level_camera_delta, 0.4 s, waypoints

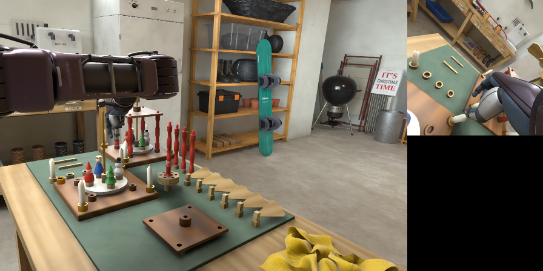R -275 278 944, 3 100 1, -61 1 79, 14, tips 13 21 104, 13 58 105, 5 37 62, -8 34 55, -18 33 50. Base. Camera 422, 1 26 96, 100 -6 0

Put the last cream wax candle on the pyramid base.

R409506489505508494501t500501500i500500500m500500500r500500500l500500500 B500500500
